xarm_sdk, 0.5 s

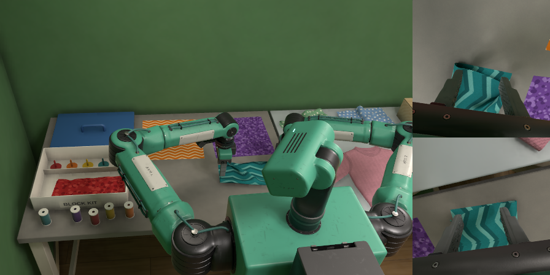R 564 -169 42, 1 0 -100, -100 8 -1, 55. L 584 73 44, 1 0 -100, 100 -5 1, 55. Base. Camera -476 341 1136, 74 -14 -66, -14 -99 5
right.set_servo_cartesian([563.7, -169.0, 42.4, -179.6, 0.3, -94.3])
right.set_gripper_position(425)
left.set_servo_cartesian([584.4, 72.9, 44.1, 179.5, -0.1, 87.4])
left.set_gripper_position(422)
base.move(0.0, 0.0, 0.0)

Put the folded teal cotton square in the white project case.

right.set_servo_cartesian([538.5, -167.2, 40.1, -180.0, 0.3, -115.9])
left.set_servo_cartesian([559.2, 75.6, 41.6, 179.5, 0.0, 108.6])
